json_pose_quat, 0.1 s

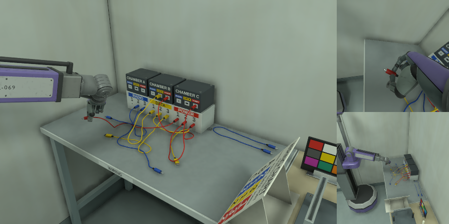R 548 117 864, -25 11 -96, 49 87 -2, 0, tips 18 36 104, 20 58 104, 7 33 71, -8 29 64, -17 31 57. Base. Camera 71 -849 1423, 62 63 -46, 70 -71 -2
{"arm": {"position": [0.548, 0.117, 0.864], "rotation": [0.136, -0.251, -0.958, -0.023], "gripper": 0.000, "thumb": [0.018, 0.036, 0.104], "index": [0.020, 0.058, 0.104], "middle": [0.007, 0.033, 0.071], "ring": [-0.008, 0.029, 0.064], "little": [-0.017, 0.031, 0.057]}, "base": [0.000, 0.000, 0.000]}

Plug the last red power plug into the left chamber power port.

{"arm": {"position": [0.574, 0.118, 0.873], "rotation": [0.132, -0.373, -0.917, -0.044], "thumb": [0.019, 0.042, 0.100], "index": [0.021, 0.051, 0.099], "middle": [0.007, 0.033, 0.070], "ring": [-0.009, 0.029, 0.064]}}
